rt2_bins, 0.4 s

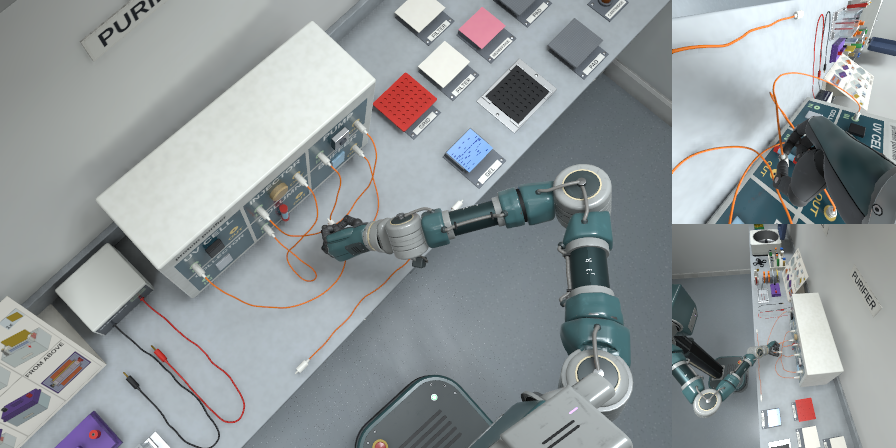R 584 -98 106, 77 -17 -62, -1 96 -27, 2, tips 17 34 107, 19 57 109, 6 45 63, -10 43 56, -22 41 51. Base. Camera 292 161 1483, 20 -19 -96, -65 -76 1

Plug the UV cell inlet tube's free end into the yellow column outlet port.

0 182 129 103 126 128 137 255 129 129 128 128 127 128 128 128 128 128 128 128 128 128 128 128 128 128
